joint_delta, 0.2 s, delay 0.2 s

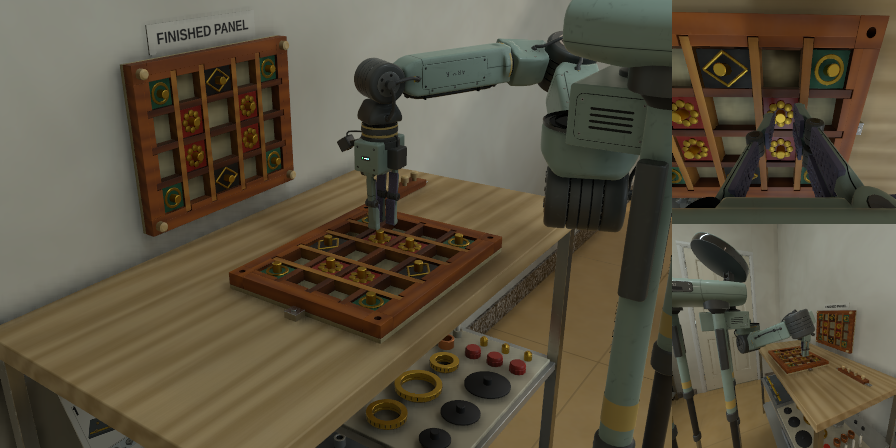R joints 69 109 -78 127 -68 88 60, 591 -10 66, 1 -1 -100, 0 -100 1, 23. Torso joints 618. Base. Camera -95 995 548, 57 -73 -38, -79 -61 -3

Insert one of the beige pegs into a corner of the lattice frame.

R546484495413485536371505 B500500500
